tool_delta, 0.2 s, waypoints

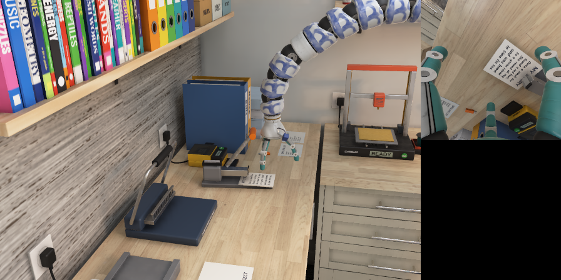R 212 674 1445, 6 100 0, -98 6 16, 142, tips 0 -80 147, 70 40 146, -69 40 146. Camera 786, -1 38 93, 100 4 0

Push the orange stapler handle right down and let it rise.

R500521451508501496499i500500500m500500500
